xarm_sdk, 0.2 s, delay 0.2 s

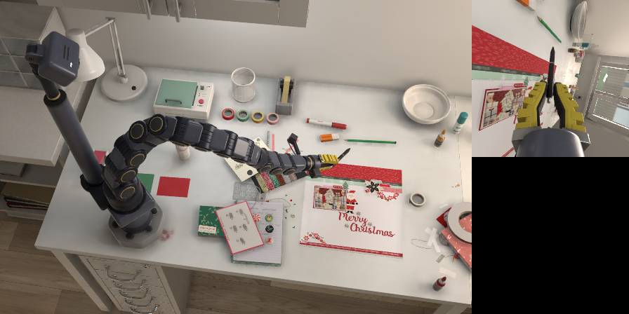R 563 -233 111, 84 -20 -51, 45 -26 85, 6. Camera -135 -776 1501, 29 45 -85, 81 -59 -3
arm.set_servo_cartesian([563.5, -233.2, 110.8, 120.7, -7.0, 72.2])
arm.set_gripper_position(57)

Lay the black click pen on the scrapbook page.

arm.set_servo_cartesian([544.5, -257.9, 99.1, 123.1, -22.1, 62.4])
arm.set_gripper_position(0)
